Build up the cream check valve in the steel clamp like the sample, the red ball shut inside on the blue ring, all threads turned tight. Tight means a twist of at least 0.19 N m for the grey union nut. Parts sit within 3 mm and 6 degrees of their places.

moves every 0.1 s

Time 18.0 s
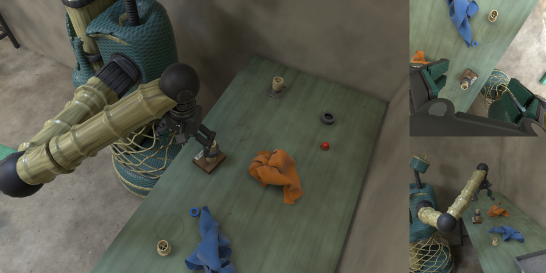C554 R487674368500600500406500533112e383671345

hold
R501506495500495500487e496500501 B500500500
R502515488500490500474e493502501
R503526482500489500500
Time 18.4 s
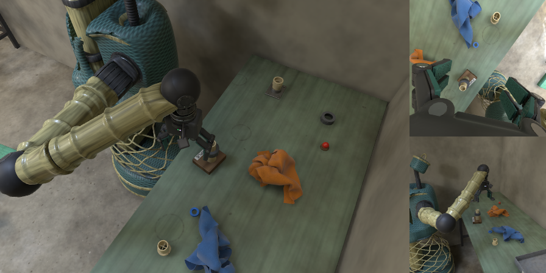C554 R487677365499600500404499526096e381671345

R504535479500489500477
R504541479500489500500
R503545481499489499485
R502547484499489499500
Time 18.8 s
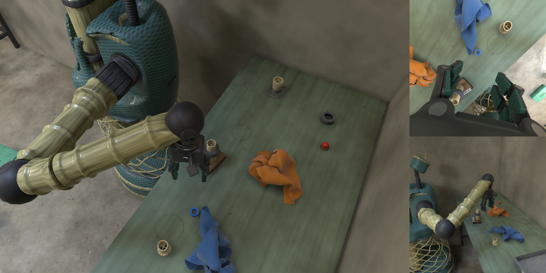C554 R489695356500600500400500510062e378680344

R502549486500489500500
R502550489500489500500
R502549492499489499500
R501548494499488499500
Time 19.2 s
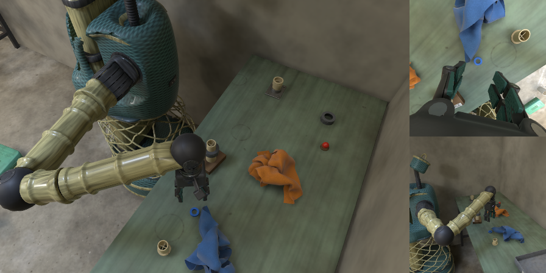C554 R489714351499600500400499495060e374688343

R501547496500488500500
R501540497500489500500
R500531499500489499500
R500520501500489499500
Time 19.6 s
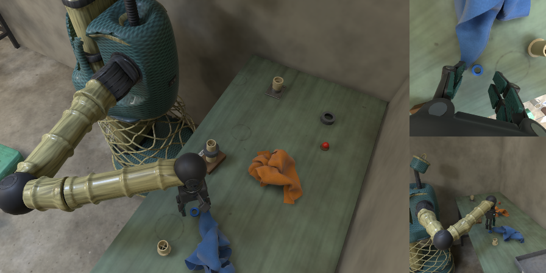C554 R490734349500600500403500475060e371694343

R500513501499490500500
R500506501499494500500
hold
hold
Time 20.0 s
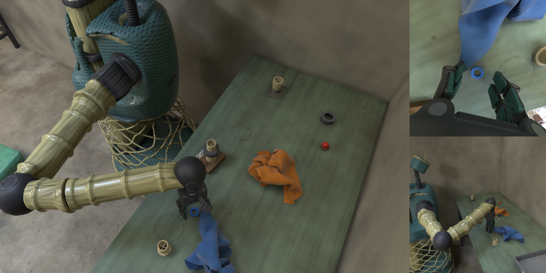C554 R490738349500600500406500466060e371695343

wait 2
R500499500
hold
R500498500
hold
